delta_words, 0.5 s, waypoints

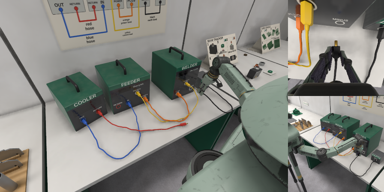R 405 610 795, -14 97 18, 82 1 57, 23. Base. Camera 1552, 0 63 77, 100 0 0

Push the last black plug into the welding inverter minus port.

R left 18 down 28 away 38 tipaway 1 cw 6 close 23
